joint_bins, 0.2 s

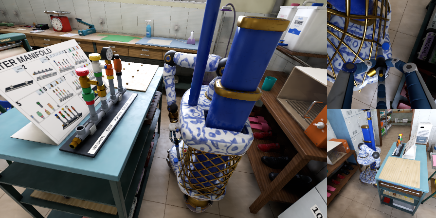R joints -65 87 12 114 7 -1 -18, 25 205 413, -32 -23 -92, 16 94 -29, 24, tips 0 -22 146, 17 8 146, -16 9 145. Torso joints 411. Base. Camera -754 226 1235, 81 9 -58, 16 -99 6

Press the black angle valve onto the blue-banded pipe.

126 128 128 128 139 127 139 17 128 128 128 128 128 128 128 128 128 128 128 128 128
